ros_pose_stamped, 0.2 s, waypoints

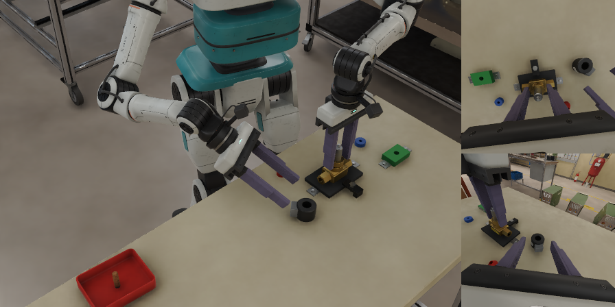R 587 -136 67, 56 61 -57, 74 -67 0, 67. L 537 16 66, 1 0 -100, 30 -96 0, 46. Base. Camera 1388 -600 1004, -69 28 -67, 38 93 0
right_pose: {position: {x: 0.5866, y: -0.1363, z: 0.0675}, orientation: {x: -0.810, y: -0.357, z: -0.426, w: 0.189}}
right_gripper: {position: 0.0670}
left_pose: {position: {x: 0.5369, y: 0.0158, z: 0.0655}, orientation: {x: -0.989, y: -0.150, z: -0.003, w: 0.000}}
left_gripper: {position: 0.0461}
base: {forward: 0.0000, left: 0.0000, turn_left: 0.000}

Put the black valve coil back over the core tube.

right_pose: {position: {x: 0.5864, y: -0.1365, z: 0.0674}, orientation: {x: -0.810, y: -0.357, z: -0.426, w: 0.188}}
left_pose: {position: {x: 0.5369, y: 0.0158, z: 0.0655}, orientation: {x: -0.990, y: -0.143, z: -0.002, w: 0.000}}
left_gripper: {position: 0.0464}
base: {forward: -0.0001, left: 0.0000, turn_left: 0.000}
